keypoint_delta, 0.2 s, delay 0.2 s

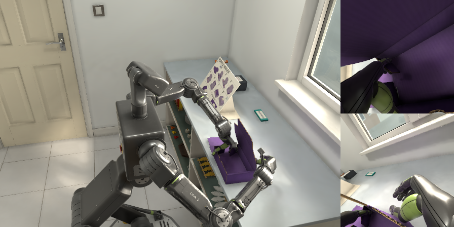R 450 1012 1087, -26 50 83, 96 1 29, 19, tips 15 29 124, 21 62 125, 4 63 125, -12 63 122, -28 65 109. L 304 1116 1239, -34 94 4, -85 -28 -45, 96, tips 14 24 116, 23 -135 106, 4 -107 122, -12 -117 116, -28 -113 96. Base. Camera 1905, 1 56 83, 100 -1 0

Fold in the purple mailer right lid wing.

R503500484483500495515500505t500489500i500507500m500506500r500506500l500507500 L500502502500500498498500501t504498501i490521511m502489497r500501501l500501500
